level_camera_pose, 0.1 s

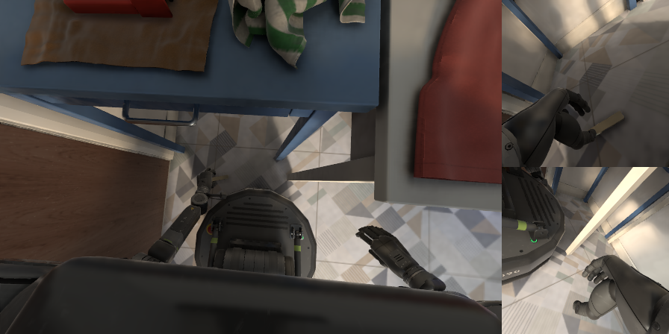R 370 614 -218, 4 100 -7, -51 8 86, 50, tips 15 14 124, 21 79 125, 4 79 125, -13 79 122, -27 82 110. L -241 890 9, 4 100 2, 16 1 -99, 35, tips 15 -22 124, 23 -72 126, 6 -72 125, -10 -40 66, -22 -39 60. Base. Head 5 55. Camera 971, -5 100 8, 100 5 0
R593653196504600493449508586050t500500500i500500500m500500500r500500500l500500500 L440723252504600502516501401035t500500500i500500500m500500500r500500500l500500500 B500500500 E500500

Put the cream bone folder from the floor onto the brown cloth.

L440726252506600503516502401036t500501500
